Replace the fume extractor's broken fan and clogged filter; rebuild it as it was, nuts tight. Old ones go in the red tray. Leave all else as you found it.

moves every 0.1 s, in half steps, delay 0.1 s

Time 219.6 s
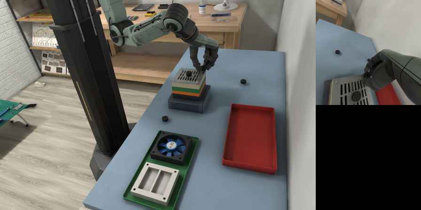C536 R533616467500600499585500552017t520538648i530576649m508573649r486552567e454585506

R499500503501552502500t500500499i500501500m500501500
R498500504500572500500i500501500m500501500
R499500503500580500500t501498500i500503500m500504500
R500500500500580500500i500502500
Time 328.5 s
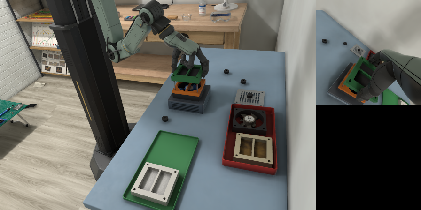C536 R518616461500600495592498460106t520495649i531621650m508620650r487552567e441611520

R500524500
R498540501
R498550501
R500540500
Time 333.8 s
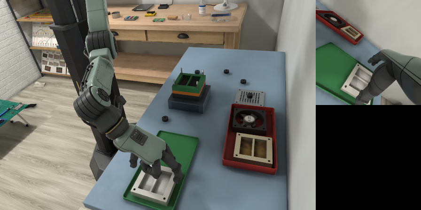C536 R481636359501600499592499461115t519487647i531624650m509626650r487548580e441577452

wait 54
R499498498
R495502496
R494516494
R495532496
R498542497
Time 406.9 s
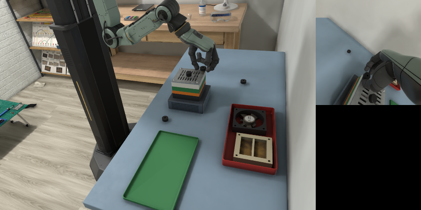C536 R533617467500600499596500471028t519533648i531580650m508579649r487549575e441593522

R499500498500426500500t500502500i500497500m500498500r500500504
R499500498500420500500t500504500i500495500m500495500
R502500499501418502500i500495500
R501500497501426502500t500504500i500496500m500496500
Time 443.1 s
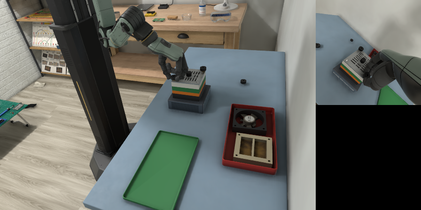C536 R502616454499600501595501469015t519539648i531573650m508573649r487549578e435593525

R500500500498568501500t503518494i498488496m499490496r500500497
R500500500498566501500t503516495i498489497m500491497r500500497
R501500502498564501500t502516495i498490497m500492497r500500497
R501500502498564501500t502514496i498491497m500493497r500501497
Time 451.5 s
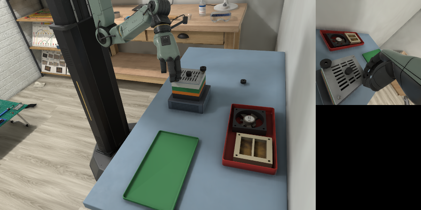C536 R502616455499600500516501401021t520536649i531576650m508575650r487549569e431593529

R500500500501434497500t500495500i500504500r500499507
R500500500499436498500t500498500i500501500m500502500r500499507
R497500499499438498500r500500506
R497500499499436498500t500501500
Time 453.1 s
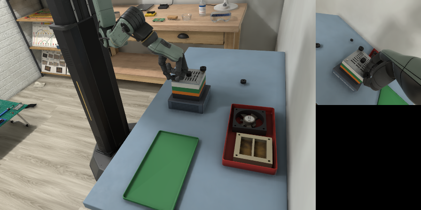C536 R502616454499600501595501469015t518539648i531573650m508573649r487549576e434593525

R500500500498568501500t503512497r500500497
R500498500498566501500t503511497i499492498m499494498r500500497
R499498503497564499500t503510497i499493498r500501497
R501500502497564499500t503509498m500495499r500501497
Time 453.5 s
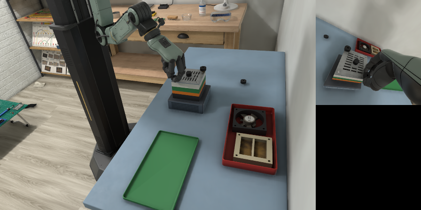C536 R503616454499600501568501426015t519538648i531573650m508573650r487549573e429593533

R500500500500564500500t503508498i499494498m500496499r500501497
R500500500500564500500t503507498r500501497
R501500502501566502500t502506499i499495499m500497499
R501500502501568502500t502506499m500498499r500501499
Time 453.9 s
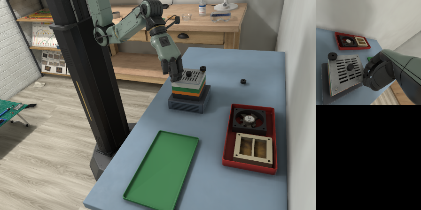C536 R503616455501600501525500403016t519537648i531573650m508572650r487550569e428593532

R503500501498562501500
R503500501499552503500t502505499i499496499m500498499r500500501
R501500502501536502500t502504499i499497499m500499499r500500502
Rt502503500r500499504
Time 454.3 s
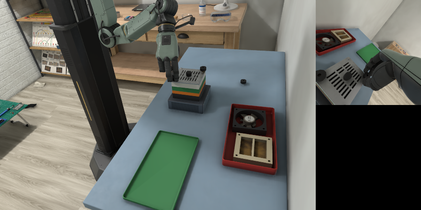C536 R503616455501600500482500402017t519537649i531572651m508573650r487551569e435593527

Rt502502500i499497499m500499500r500499504
Rt502503499r500499503
Rt501502499r500499502
R500500500500488500500t500501500i500498500m500499500r499500500
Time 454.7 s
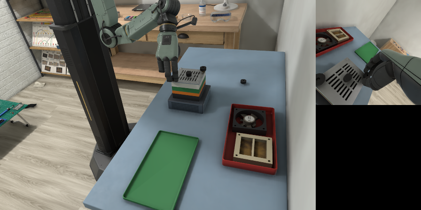C536 R503616455500600500479500402017t520537649i531573651m508574650r487550573e437593526

R500500500500468500500t500500501i500499500m500500499r500501499
R500500500500450500500t500500501i500501500m500501500
R498500501500436500500t500499500m500502500
R500500500500432500500i500501500
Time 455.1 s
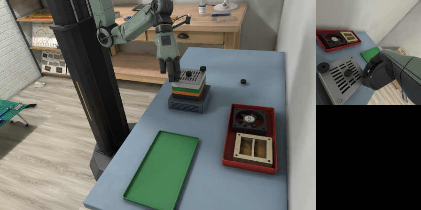C536 R503616455500600501507501400019t520536650i531574651m508574650r487550572e433593528

R500500500499434498500t500498500i500502500m500502500
R500500500501436497500t500495499i500506499m500505499r500499500
R498500501502436499500i499506499m500505500r500499503
R497500499499438498500t500498499r500499505
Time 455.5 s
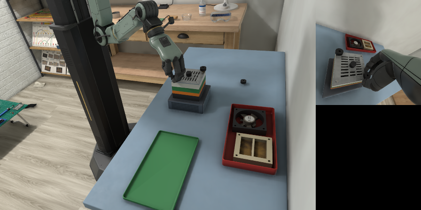C536 R503616455499600501555501416027t519532649i531578650m508578650r487550573e428593533

R499500498499438498500i500501500r500499505
R500500500500436500500t500501500r500499504
R500500500500434500500t500502501i500497500m500497500
R499500498502428499500t500504501i500494500m500495500
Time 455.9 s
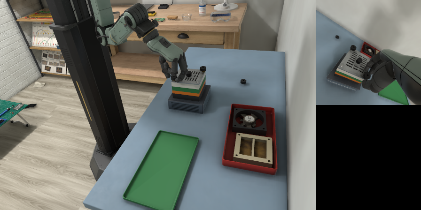C536 R502616455499600500588500452030t519531648i531581650m508580650r487548579e430593532

R499500498503426501500t500505500m500494500r500500501
R501500497501432502500t500506500i500495500
R499500498501444502500t500507498i499497499m500497499r500501500
R499500498503482501500t501514496i499493498m500494497r500500497
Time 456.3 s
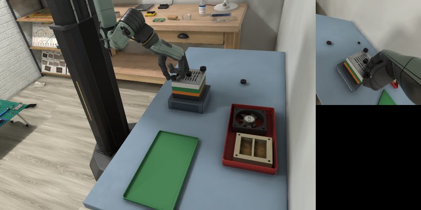C536 R502616454500600499600500502018t520537649i531575650m508574650r487548580e437593521

R500500500503526501500t501516494i499492497m500493496r500500496
R499498503500558500500t500513496i499493498m500494498
R499500503500572500500t501512497r500500496
R501498502500574500500t502516496i498492498m500493498
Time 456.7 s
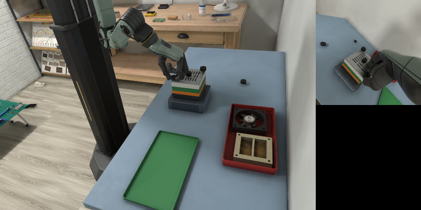C536 R502616454499600501598501479015t519539648i531574650m508573649r487548576e436593523

R501498502498570501500t503517495i498491497m500491497r500500497
R500500500498568501500m500492497r500501497
R500500500497566499500t503514496i499493498m500494497r500501497
R501498502497564499500t502510497i499495498m500496498r500501497
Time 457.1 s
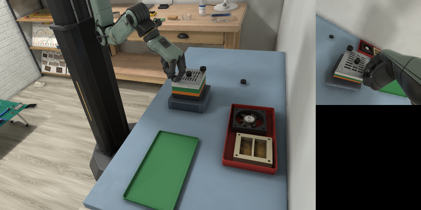C536 R502616454499600501574501432015t519539648i531573650m508573650r487549571e430593533

R501500502500562500500i499495499r500501497
R502500499500562500500t502508498
R502500499500564500500t502509497r499502499
R500500500501568502500r499502499
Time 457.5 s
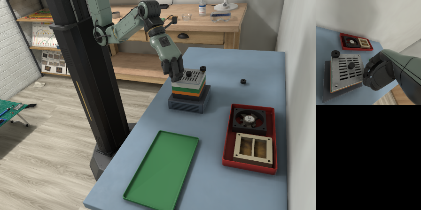C536 R503616455501600501534500406016t519538648i531573650m508573649r487550568e428593533

R503500501501570502500t502507498i499497499m500497499r500501500
R502500499499562503500t500502500i500499500m500499500r501499500
R502498499499544503500t500500501i500501500m500501500
R501498502501508502500t501500500
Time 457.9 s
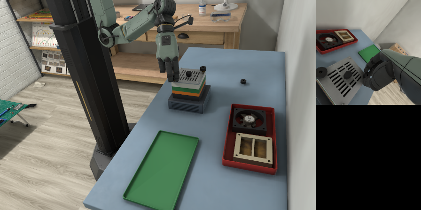C536 R503616455500600500486500401017t519537649i531574650m508573650r487551568e434593528

R500500500503470501500t501500500i500501500m500501500
R497500499502444499500t501499500i500501500m500501500
R498500501500432500500t500497500i500503500m500503500
R498500501500430500500t499495500i500505500m500506500r500499504
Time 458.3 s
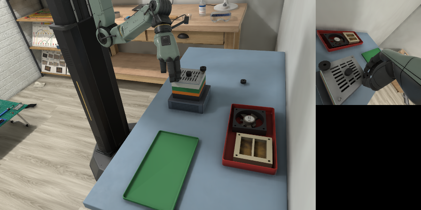C536 R502616455500600501512501401021t520535649i531575650m508575650r487551568e432593529

R500500500499434498500r500499506
R500500500499436498500t500499500r500499506
R500502500500436500500r500499507
R499500498500438500500r500499506
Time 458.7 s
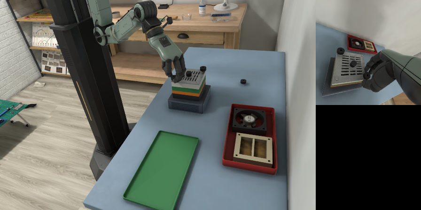C536 R503616455499600500559501419029t519532649i531580650m508581650r487549574e428593534

R499500498501436497500
R500500500502436499500t500501500i500498500
R499500498500432500500t500505500i500495500m500496500
R499500498500428500500t500506500i500494500m500495500
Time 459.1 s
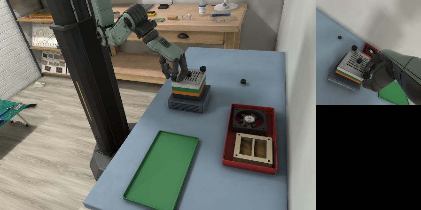C536 R503616455499600500590501456028t519533649i531579650m508581650r487549579e431593531

R499500498502428499500t500505500m500495500
R499500498503434501500t500502500m500499500
R499500498503456501500t501511497i499494498m500496498r500500499
R500500500503500501500t502520493i498490496m499492496r500500496
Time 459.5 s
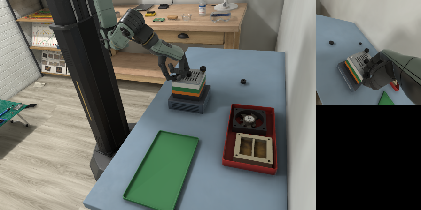C536 R502616454500600499600500506019t520537649i531575651m508576650r487549579e437593520

R501500502501542502500t501518494m499493497
R501498502500564500500i498490497r500500496
R501498502500574500500t502517494i498489497m500494498r500500497
R503498501498574501500r500500497
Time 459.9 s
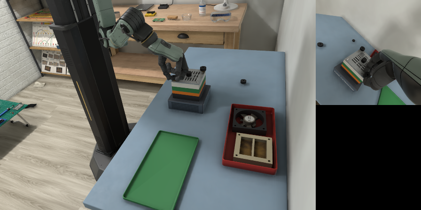C536 R502616454499600501596501474015t518540648i531574650m507574648r487549574e435593524

R502498499498570501500t504516495i498490497r500500497
R500498500497566499500i498491497m500495498r499501497
R500498500497564499500t504516496i498492498m500496499r499501497
R500500500500562500500t503515496r500501497
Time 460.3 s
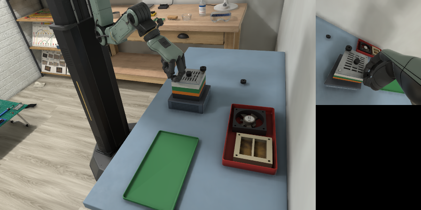C536 R502616455500600501570501429015t518539648i531573650m508573648r486549570e429593533

R500500500500562500500r500501498
R502500499498564501500t502512497i499493498m500497499r500502499
R502500499498566501500t502509497i499494498m500498499r500502499
R502500499500566500500t502508498i499495498m500499500
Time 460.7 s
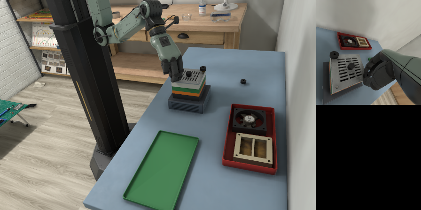C536 R503616455500600500529500404015t518539649i531573650m508574649r486551568e428593533

R502500499501564502500t502505499i499497499
R502500499501556502500t500501500i500499500m500499500r500499500
R500500500501536502500t501500500i500501500m500500499
R499500498503496501500t501500500m500501500
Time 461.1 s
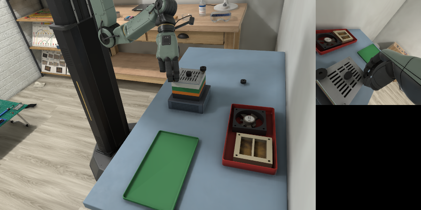C536 R503616455500600500485500401017t518537649i531573650m508574649r486551567e435593527

R500500500503460501500t501500500i500501500m500501500
R498500501500440500500t500499500i500502500m500502500
R498500501500432500500t500496499i500504500m500505500
R498500501500432500500t500495499i500506500m500507500r500498505
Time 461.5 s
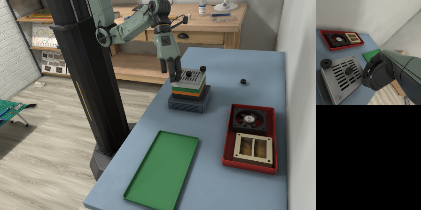C536 R503616455500600501516501401021t519536649i531575650m508576649r486551567e431593529

R499500498499434498500m500505501r500499506
R499500498501436497500t501499501m500501501r500499506
R498500501502438499500i499500500r500499507
R500500500499438498500m500498500r500499506
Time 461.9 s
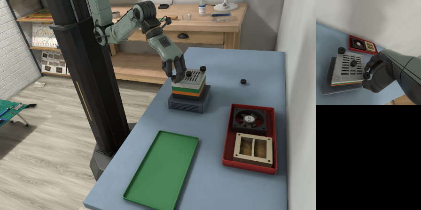C536 R503616455499600501561501421030t519531649i531581650m508582650r486549574e428593534

R499502498499436498500
R499502498502434499500
R499500498502430499500
R499500498500426500500
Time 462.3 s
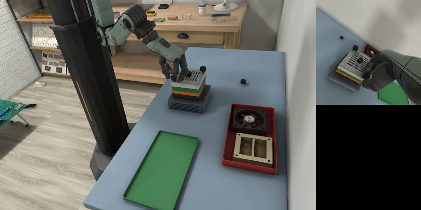C536 R502616454500600500592500460029t519532649i530580650m508580650r486549579e431593531

R499500498501430502500t500505500i500496500m500497500
R500498500503438501500t500507500i500494500m500495500
R500498500503456501500i500494500m500495500
R500500500501480502500t500504499i500498500m500499500
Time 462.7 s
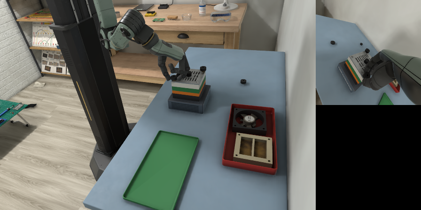C536 R502616454500600500600500509020t520537649i530576650m508576650r486549579e437593519

Rt501511496i499496498m500497498r500500498
Rt501518494i499492497m500494497r500500496
Rt500515495i499493497
R500500500500512500500t501519494i499491497m500492497r500500497
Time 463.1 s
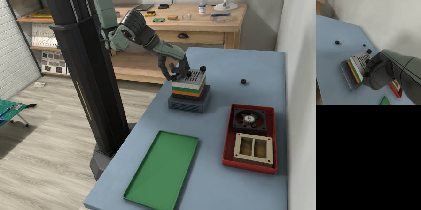C536 R502616454499600500599501513016t520539648i530574650m508575649r487549576e439593516

R501500502500534500500t501521493i499490497m500491496r500500497
R501500502500554500500t502522492i498489497m500490496r500500497
R501500502500568500500i498490497r500501497
R503498501500574500500t504521493i498491497m499491497r500501497
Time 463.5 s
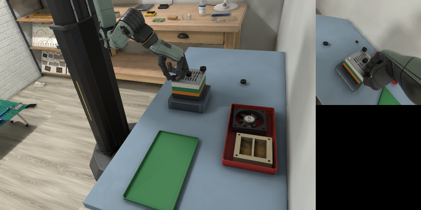C536 R502616454499600501599501483015t518540648i531573649m508575649r487549573e436593522

R502498499498572501500t504519494r500501497
R502500499497568499500t504518494i498492497m500492497r500501497
R502500499497566499500t504517495i499492498m500493498
R500498500498564501500i499493498m500494498r500501498
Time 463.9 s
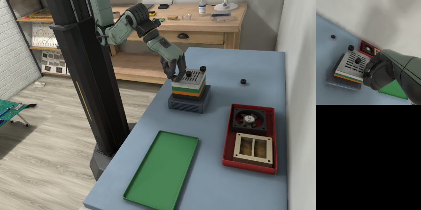C536 R502616455500600501576501435015t519539648i531573649m508574649r486550569e430593533

R500500500500562500500t503516495r500501499
R502500499500562500500t503515496i498493498m500495498
R502500499500562500500t503513496i498494498
R502500499500566500500
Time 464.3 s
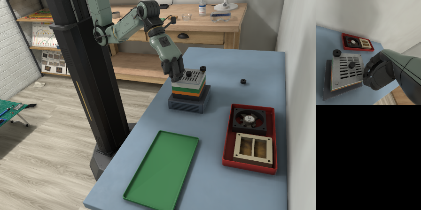C536 R503616455500600501537501407015t519539648i531573650m508574649r486551567e428593533

R502500499500568500500t503512496i499495498m500496498
R502500499501562502500t501506498i500497499m500498499
R502500499501554502500t500501500i500500501m500500501
R502500499501524502500t500500501i500501500m500501500
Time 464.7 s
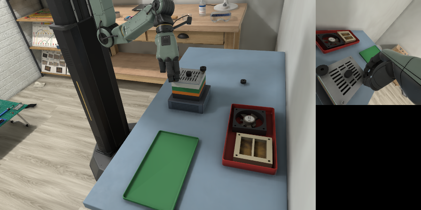C536 R503616455501600500490500401017t519538648i531574649m508574649r486551567e433593528

R500500500501484502500t501500500
R497500499501454502500t501500500i500502500m500501500
R497500499501438502500t500499499i500502500m500502500
R498502501500432500500t499495499i500505500m500505500r500499501
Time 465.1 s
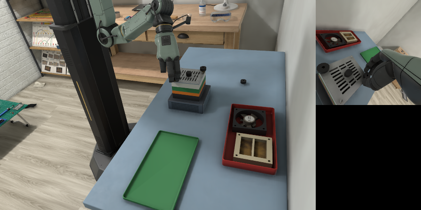C536 R503616455500600500506500400020t520536649i531575650m508576650r486551567e433593528

R500502500501432497500r500498506
R498500501501434497500m500502500r500497508
R498500501500436500500r500498508
R499500498500438500500r500500506
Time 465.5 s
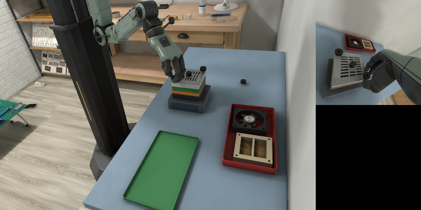C536 R502616455499600501553501416029t519531648i531580650m508580649r487548574e428593533

R499500498499438498500t501500500r500500504
R500500500502436499500
R500500500502434499500i500499500m500499500r500500501
R499500498502428499500t500503500i500496500m500496500
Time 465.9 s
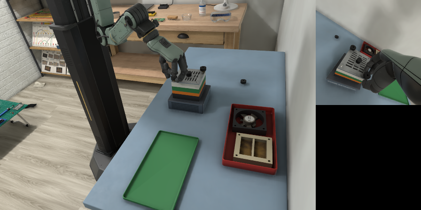C536 R503616455499600500587501450029t520531648i531580650m508580649r487548579e430593532

R499502498500426500500
R499500498500432500500i500496500m500496500
R500500500503440501500t500502500i500496500m500496500
R500500500503476501500t500502500
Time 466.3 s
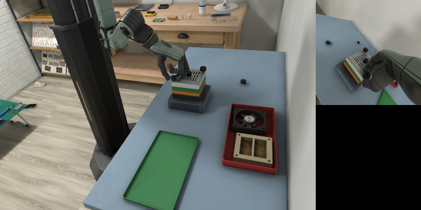C536 R502616454500600499600500501022t520534648i531575650m508575650r487548580e436593522

R500500500503524501500t500503501i500501500m500501500
R499500503501556502500t500500501
R498500504500570500500t501508498i499494498m500495498r500500499
R499500503500574500500t502522492i498486496m500487495r500500497
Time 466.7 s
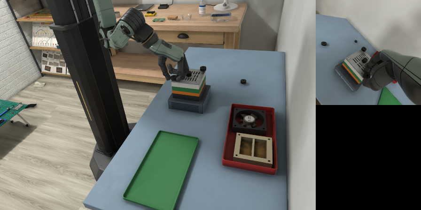C536 R502616454499600501598501481020t519536649i531575650m508575650r487548580e436593523

R500500500498572501500t503530488i497483494m499483493r500500496
R500498500497568499500t503526490i497485495m499485494
R500498500497566499500t503524491i497487496m500487495r500500497
R500498500500564500500t503522492i498488496m500489495r500500497
